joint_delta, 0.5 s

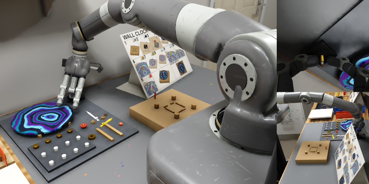R joints 12 78 23 39 -32 72 -163, 836 -6 31, 8 20 -98, -78 63 7, 17, tips 0 -21 158, 30 125 157, 0 19 160, -30 125 157. Torso joints 797. Base. Camera -107 379 529, 71 -55 -44, -62 -79 -1

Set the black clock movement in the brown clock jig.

R501499500503500498501489t500505500i500500500m500495500r500500500 B500500500
